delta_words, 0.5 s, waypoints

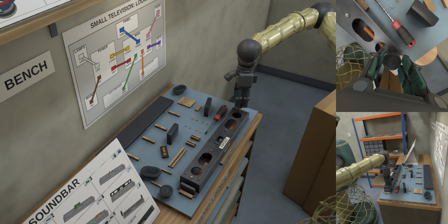R 301 772 1048, 0 100 0, 4 0 100, 45. Base. Camera 897, 0 62 78, 100 1 0

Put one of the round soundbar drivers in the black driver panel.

R left 11 down 5 near 32 ccw 41 close 10 B500500500
